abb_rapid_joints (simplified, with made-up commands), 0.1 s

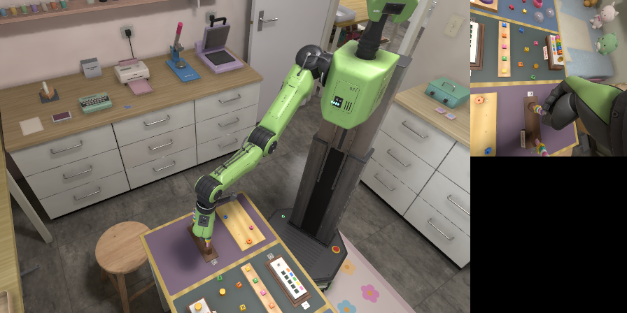R joints 48 1 47 -84 -31, 626 -191 950, -36 -31 -88, 79 40 -46, 8, tips 15 35 124, 23 58 125, 6 58 125, -10 40 59. Torso joints 832. Base. Camera 1085 235 1925, -58 -42 -70, -62 79 5
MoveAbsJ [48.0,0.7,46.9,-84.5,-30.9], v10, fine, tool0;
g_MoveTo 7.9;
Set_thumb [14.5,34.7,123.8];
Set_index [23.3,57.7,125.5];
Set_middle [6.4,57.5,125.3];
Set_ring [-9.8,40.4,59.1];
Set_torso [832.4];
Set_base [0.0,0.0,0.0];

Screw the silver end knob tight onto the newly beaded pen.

MoveAbsJ [45.9,2.1,50.7,-84.8,-6.0], v200, fine, tool0;
g_MoveTo 0.0;
Set_thumb [15.4,38.8,122.7];
Set_index [22.7,55.5,124.9];
Set_middle [5.8,53.1,123.0];
Set_ring [-9.8,41.2,58.7];
